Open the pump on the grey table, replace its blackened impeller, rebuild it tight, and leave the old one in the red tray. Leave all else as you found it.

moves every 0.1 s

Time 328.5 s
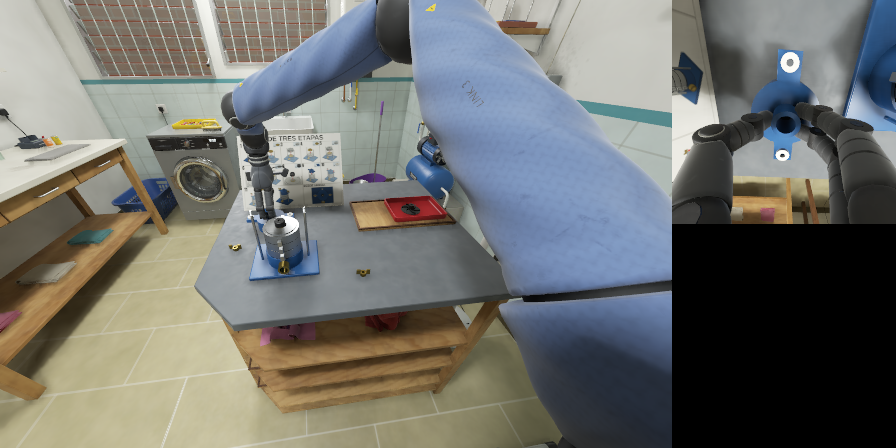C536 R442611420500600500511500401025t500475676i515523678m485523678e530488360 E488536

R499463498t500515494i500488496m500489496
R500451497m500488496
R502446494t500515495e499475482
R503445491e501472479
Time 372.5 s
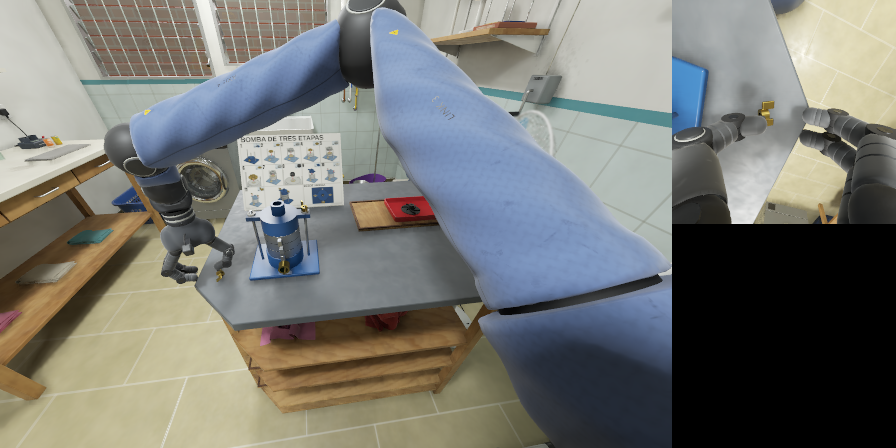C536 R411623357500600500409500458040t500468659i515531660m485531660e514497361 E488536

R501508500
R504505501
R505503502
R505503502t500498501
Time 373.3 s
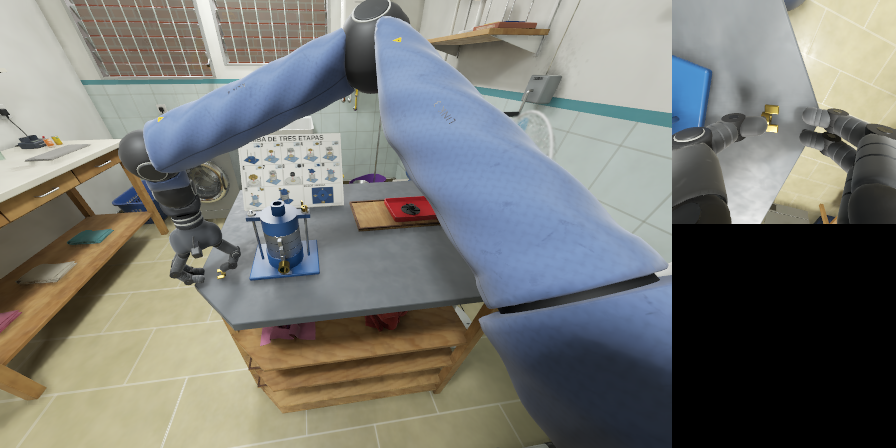C536 R414625359500600500409500458039t500469657i515531660m485531660e517498363 E488536

R507501502
R507500502
R506498501t500498503
R505494501t500499502
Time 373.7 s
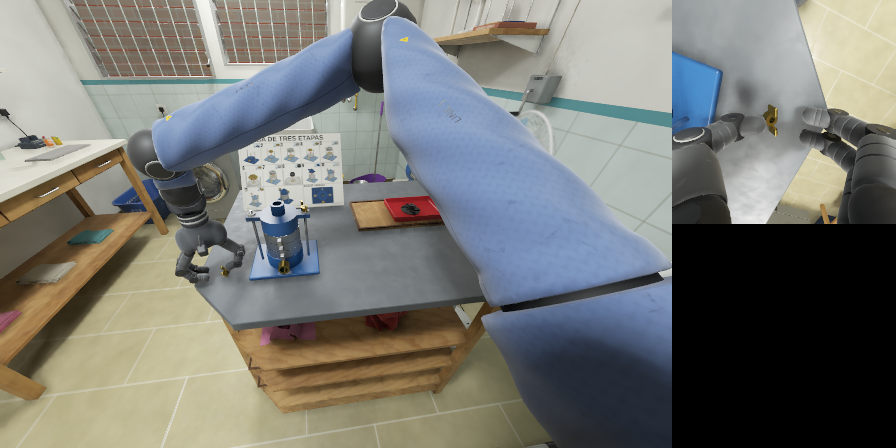C536 R417625360500600500409500458041t500467659i515531660m485531660e519498364 E488536

R508487503t500501500
R512484505t500501499e513489499
R512487505
R509492503
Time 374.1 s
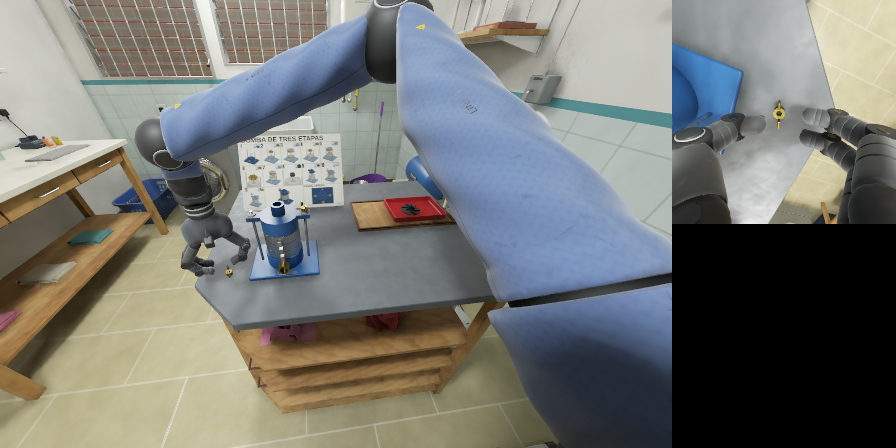C536 R422620362500600500409500457040t500468659i515531660m485531660e525494363 E488536

hold
hold
R499499499
R500499499
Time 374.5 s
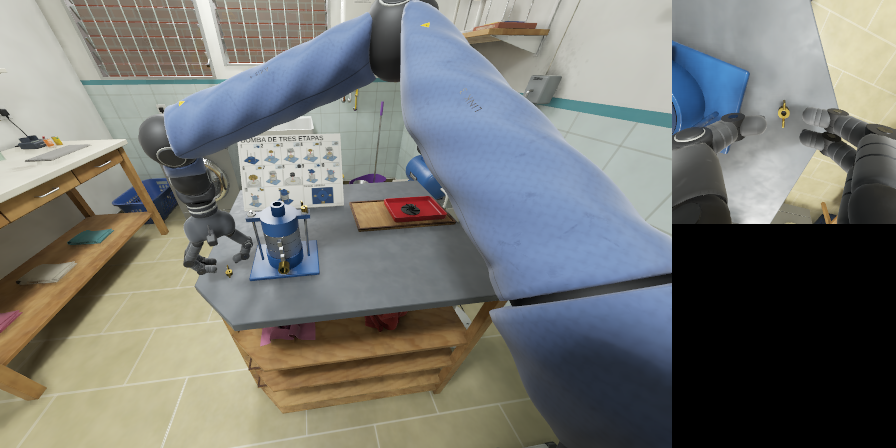C536 R423620363500600500409500457040t500468659i515531660m485531660e526494363 E488536

hold
hold
hold
R499501500500498500500t500505499i500495500m500495500
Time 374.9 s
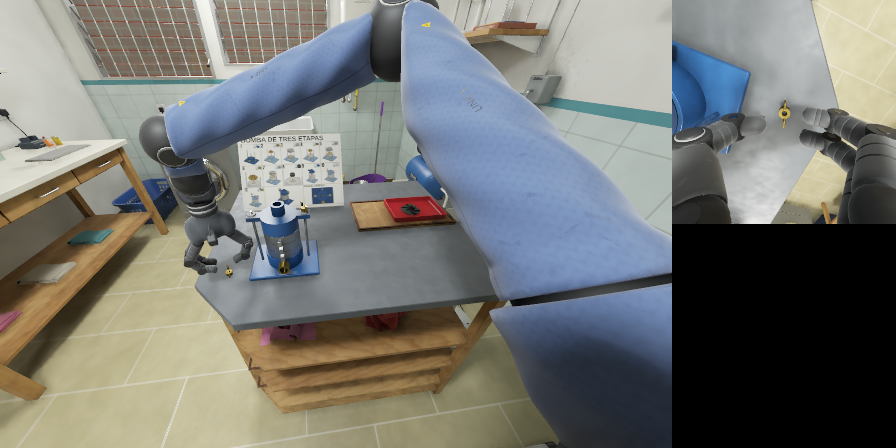C536 R423620363500600500410500457040t500468659i515531660m485531660e526494364 E488536

R500503500500497500500
R500510500500496500500t500505500i500495500m500495500
R500516500500496500500t500503500i500497500m500497500
R500517499t500499500i500500501m500500501
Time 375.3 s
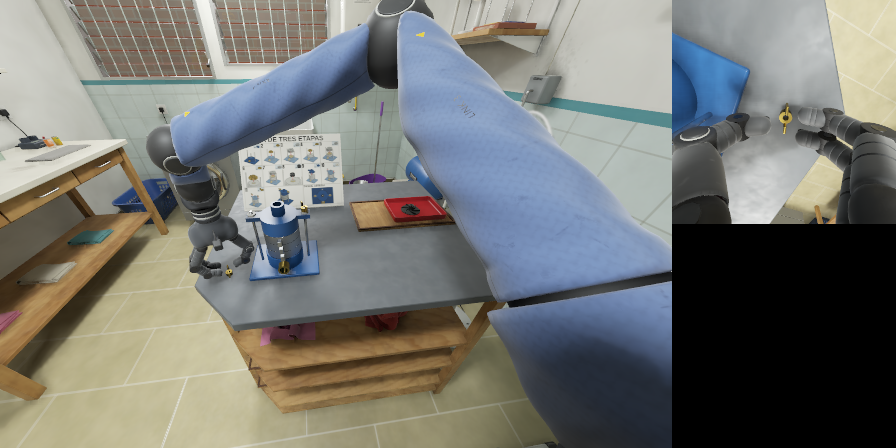C536 R423625363500600499412500452029t500473659i515525660m485525660e525497365 E488536

R500514499501499500500t500502498i500496499m500497499
R500510499t500501500i500499500m500499500
R499507499t500503499i500496499m500496499
Rt500500501i500501500m500500501
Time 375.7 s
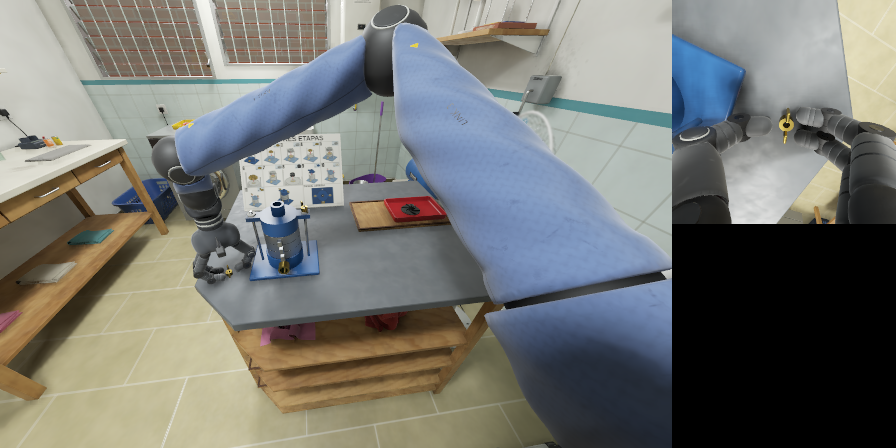C536 R423630363500600500412500452026t500475658i515523660m485523660e524500366 E488536

Ri500501500
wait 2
Rt500505500i500495500m500494499
hold
Rt500505500
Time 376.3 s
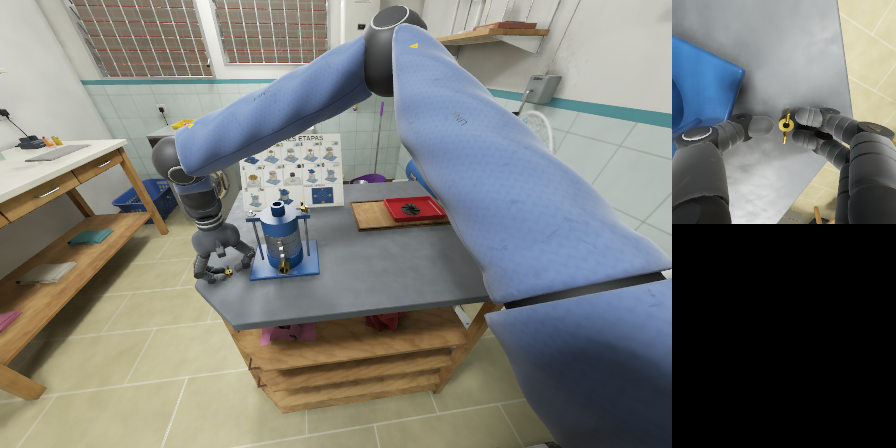C536 R423630363500600500412500452020t500478658i515521660m485520660e524500366 E488536

Rt500503500i500495500m500495500
Rt500503500i500495500m500495500
Rt500503500i500495500
Rt500504500i500495500m500495500
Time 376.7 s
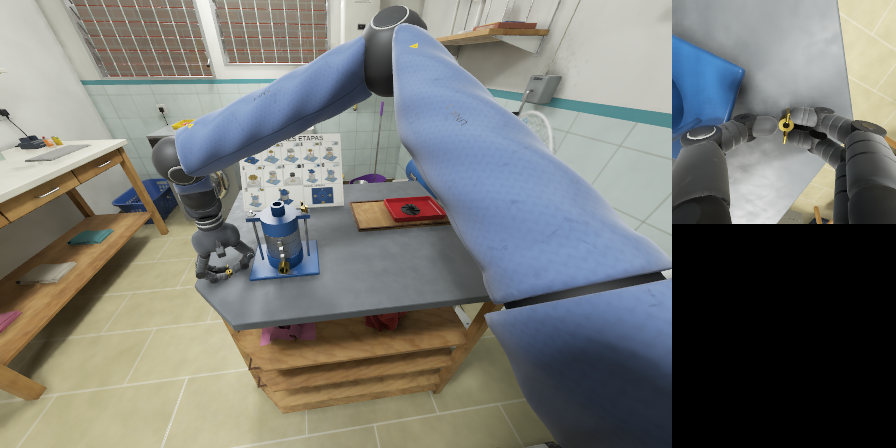C536 R423630363500600500412500452011t500481659i515516660m485514660e524500366 E488536

Rt500504500i500495500m500495500
Rt500499500i500500501m500495500
Rt500500499i500499499m500500499
R500500499t500502497i500498498m500499498
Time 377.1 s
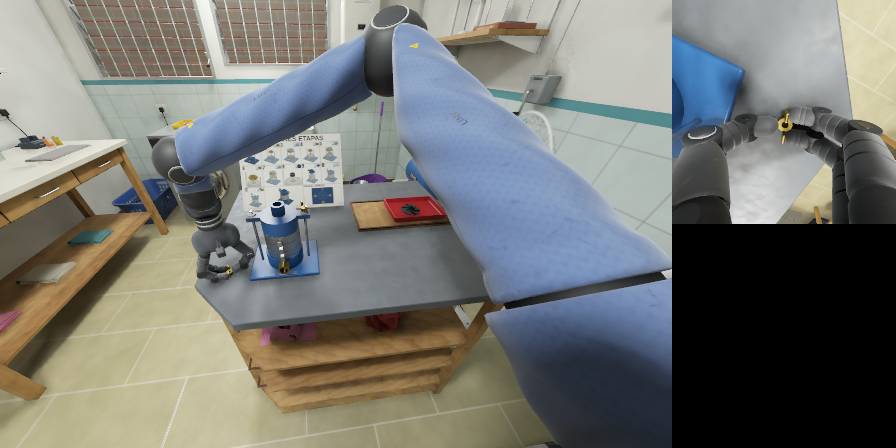C536 R423629363500600500412500452008t500482659i515514661m485511660e524500366 E488536

Rt500503498m500501499
Rt500503499i500498499m500499500
hold
hold
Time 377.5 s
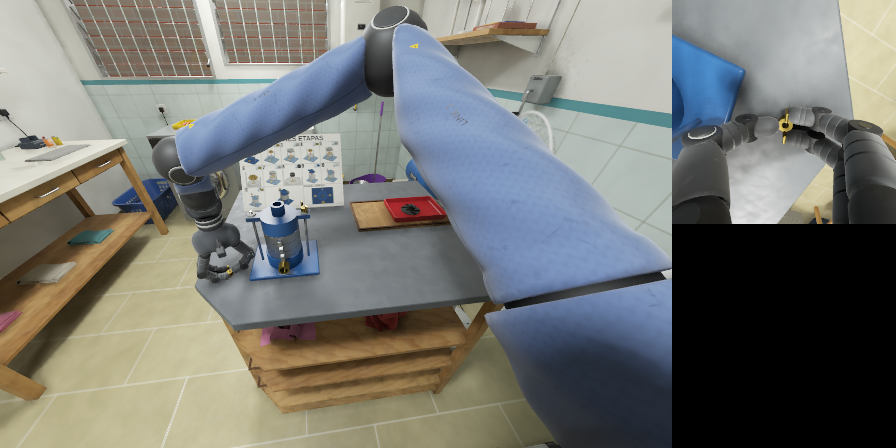C536 R423630363500600500412500452008t500483658i515513660m485512660e524500366 E488536

R499494498m500498499e499496497
R499487498
R499475499
R500465499
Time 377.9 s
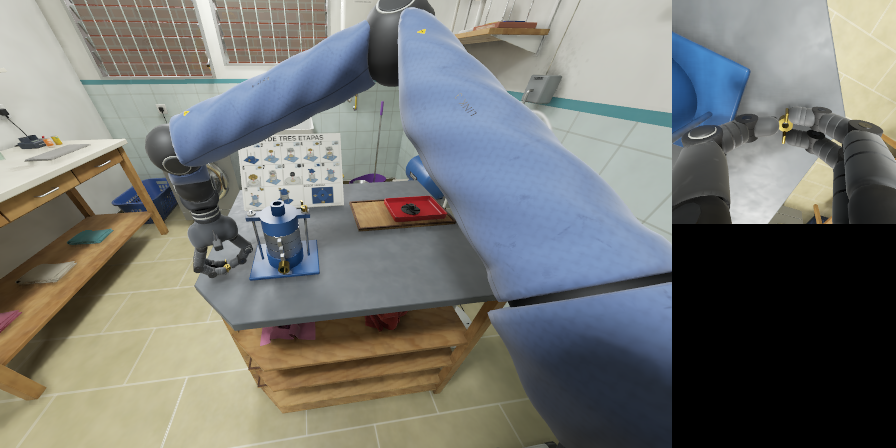C536 R423622363500600500412500452007t500483658i515513660m485512660e525496364 E488536

R500455499e506475488
R499449499e506472485
R499446499t500503499i500497499e506472484
R500446499499499499500m500498499e506473483
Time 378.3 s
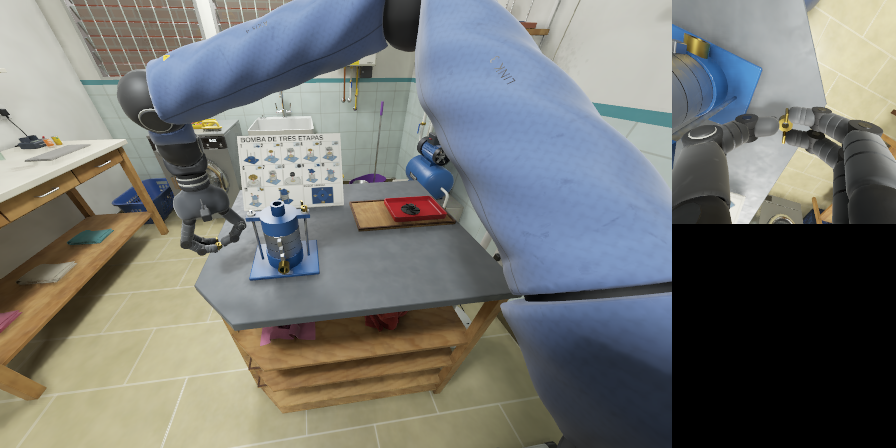C536 R423600363499600500412500452007t500483658i515513660m485512660e529484358 E488536

R504447501500494499500e508471482
R508450504500487499500e511471481
R515457509500474499500e516471481
R522465512500462500500e520472481
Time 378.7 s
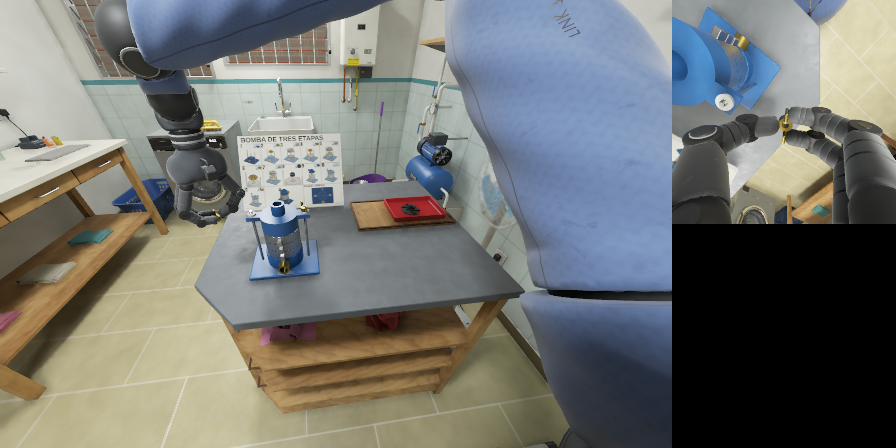C536 R429580367500600500430500428007t500483659i515513660m485512660e535471350 E488536

R526475514500458500500e521476482
R526484514500457499500e519480484
R524492513500457499500e515485487
R521497512500460499500e514488490
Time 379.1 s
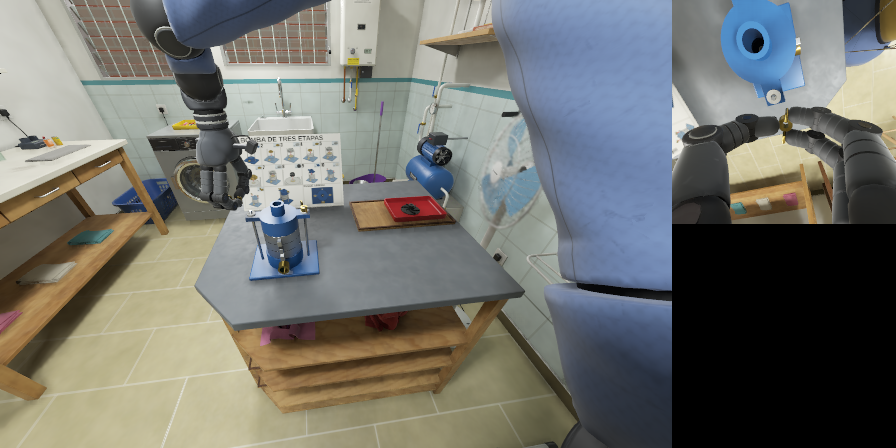C536 R440574373500600499487499401007t500483659i515513660m485512660e544461342 E488536

R517505510501470500500e510495496
R512511506501481500500
R506513502500491499500
R501510500
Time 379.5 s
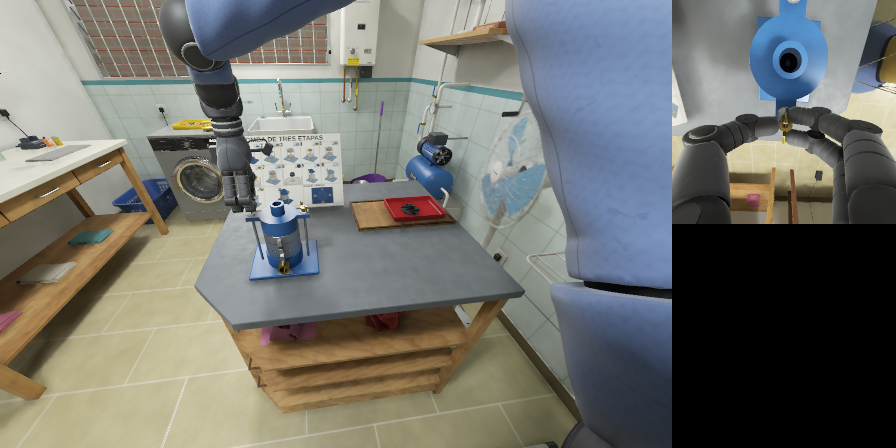C536 R444579375500600499512499401007t500483659i515513660m485512660e547460342 E488536

R499505499501500500500
hold
hold
hold
hold
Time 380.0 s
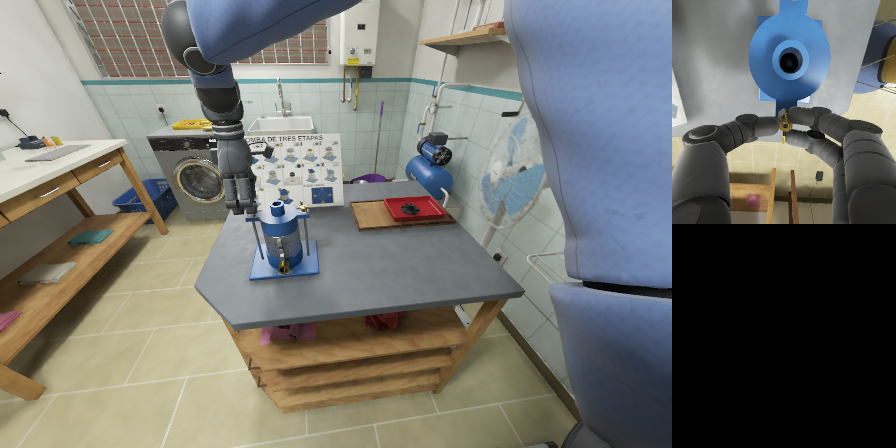C536 R445580376500600500512500401007t500483659i515513660m485512660e547460342 E488536

hold
hold
R499500498500499500500
R499501498500497500500
R499503499500497500500
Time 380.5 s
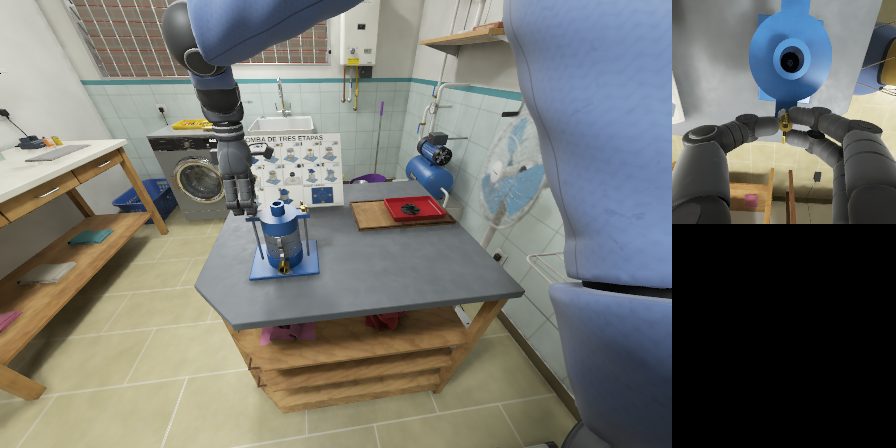C536 R444581375500600500515500401007t500483659i515513660m485512660e547460342 E488536

R499504499500497500500
R499504498
R499504498
hold
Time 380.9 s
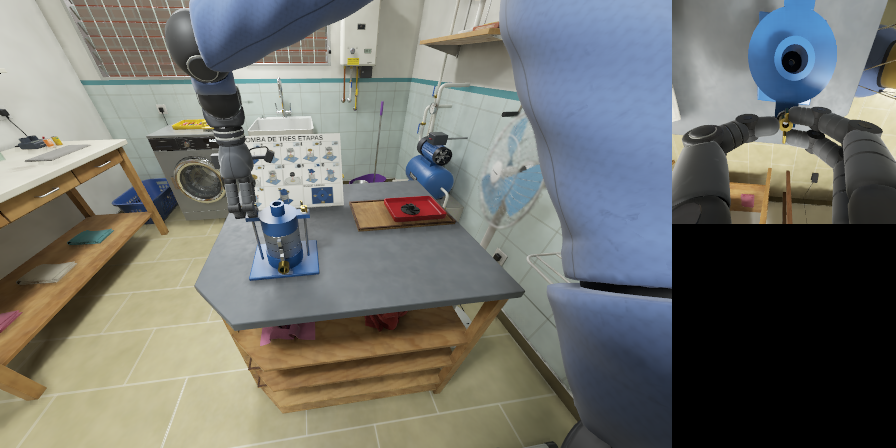C536 R444583375500600500517500401007t500483658i515513660m485512660e547461343 E488536

R499500499
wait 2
R499499499500503500500t500502499i500498499
R499497499500505500500t500501500i500499500m500499500
R499494497t500499500i500501500m500501500
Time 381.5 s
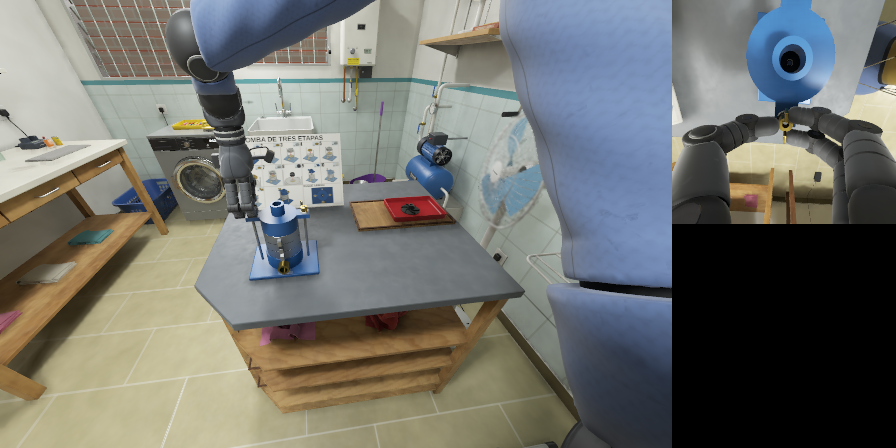C536 R444583375500600500513500401007t500483659i515513660m485513660e547462344 E488536

R499491495t500498500i500502500m500502500
R500489493t500496499i500504499m500503499
R501489490t500495500i500507500m500507500
R501492489t500487501i500514500m500515500
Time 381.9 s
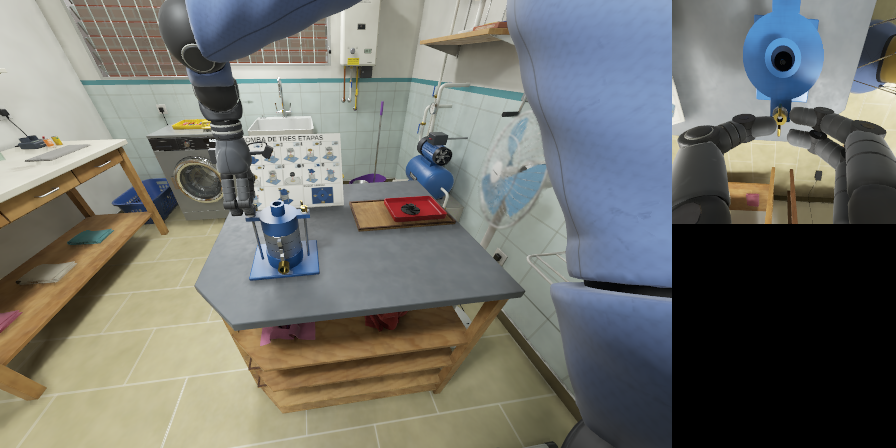C536 R445579373500600500512500401015t500479658i515517659m485516660e549460342 E488536

R501495489t500483503i500520505m500521505e502496497
R501497490t500482511i500525517m500526517
R502498490t500482516i500517515m500517515
R509499490i500509510m500509510
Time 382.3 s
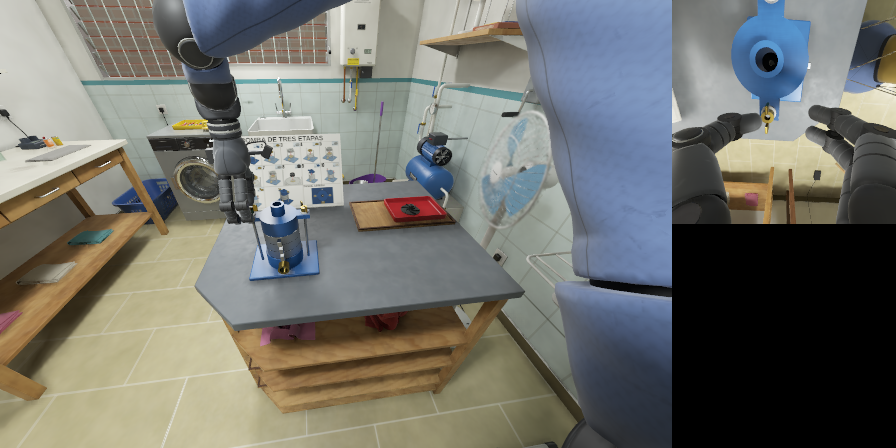C536 R446578369500600500512500401062t500458669i515543674m485543674e550458341 E488536

R516499489t500494507i500505504m500505504
R515499484
R507499479
R496499477t500502499
